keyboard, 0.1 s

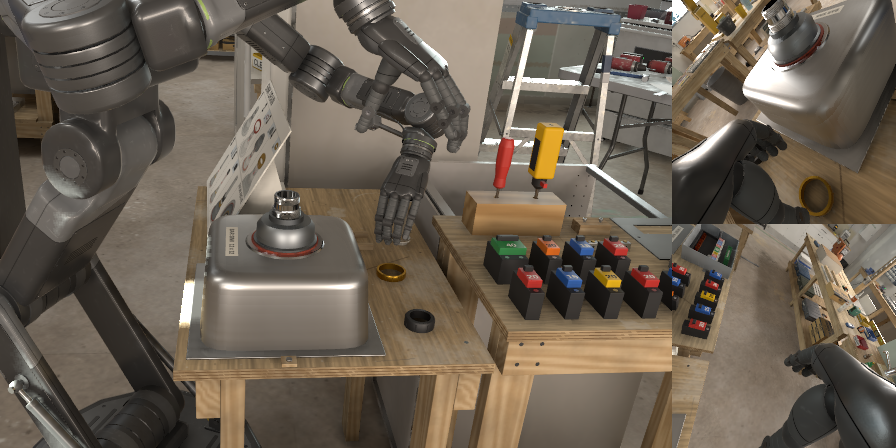R 106 232 815, 0 100 0, 95 0 -30, 96, tips 15 -12 123, 21 106 124, 4 106 125, -13 107 122, -28 104 102. L 141 519 1164, -1 100 0, 39 0 92, 74, tips 15 -3 125, 21 -91 126, 4 -91 125, -12 -91 122, -27 -92 108. Base. Camera 623, 3 41 91, 100 -7 0

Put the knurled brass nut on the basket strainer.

L> d1 f12 w1
